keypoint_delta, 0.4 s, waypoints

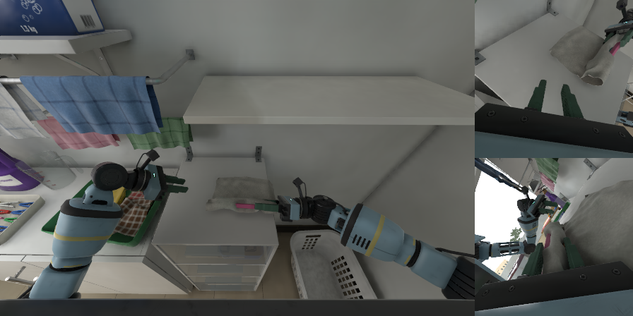R 69 477 284, -100 1 9, 7 69 72, 37. L -193 450 342, 66 66 35, 47 0 -88, 29. Base. Head 0 43. Camera 1398, 0 68 73, 100 0 0

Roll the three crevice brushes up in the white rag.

R500494509503498519499503482 L500500500 B500500500 E499500
